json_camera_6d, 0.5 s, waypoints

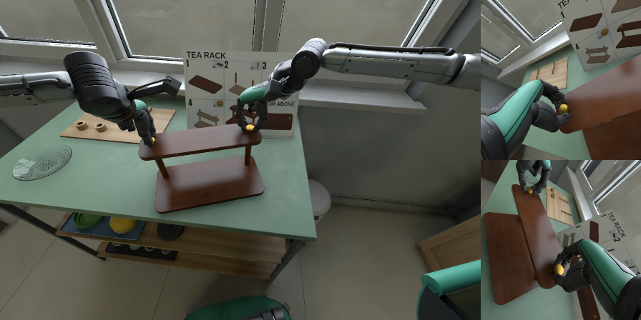R 28 -92 518, -3 67 74, -82 -44 36, 17, tips 14 31 124, 24 63 125, 6 64 125, -10 43 56, -22 42 51. L -230 -53 474, -3 66 75, 35 71 -62, 17, tips 17 -31 124, 24 -63 125, 5 -63 125, -10 -43 56, -22 -42 51. Base. Head -11 41. Camera 497, 2 -67 -74
{"right": {"position": [0.028, -0.092, 0.518], "rotation": [-0.567, 0.601, -0.563, -0.824, -0.436, 0.363], "gripper": 0.017, "thumb": [0.014, 0.031, 0.124], "index": [0.024, 0.063, 0.125], "middle": [0.006, 0.064, 0.125], "ring": [-0.010, 0.043, 0.056], "little": [-0.022, 0.042, 0.051]}, "left": {"position": [-0.230, -0.053, 0.474], "rotation": [0.936, -0.246, 0.251, 0.351, 0.705, -0.616], "gripper": 0.017, "thumb": [0.017, -0.031, 0.124], "index": [0.024, -0.063, 0.125], "middle": [0.005, -0.063, 0.125], "ring": [-0.010, -0.043, 0.056], "little": [-0.022, -0.042, 0.051]}, "base": [0.000, 0.000, 0.000], "head": [-0.200, 0.720]}

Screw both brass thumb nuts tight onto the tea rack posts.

{"right": {"position": [0.028, -0.092, 0.518], "rotation": [-0.712, 0.512, -0.481, -0.702, -0.546, 0.457], "gripper": 0.002, "thumb": [0.018, 0.052, 0.117], "index": [0.022, 0.051, 0.121], "middle": [0.006, 0.051, 0.120], "ring": [-0.011, 0.042, 0.056], "little": [-0.021, 0.042, 0.050]}, "left": {"position": [-0.230, -0.052, 0.474], "rotation": [0.984, -0.116, 0.133, 0.175, 0.744, -0.645], "gripper": 0.002, "thumb": [0.016, -0.053, 0.116], "index": [0.022, -0.052, 0.122], "middle": [0.005, -0.052, 0.120], "ring": [-0.010, -0.043, 0.055], "little": [-0.021, -0.042, 0.051]}, "base": [0.000, 0.000, 0.000], "head": [-0.200, 0.720]}
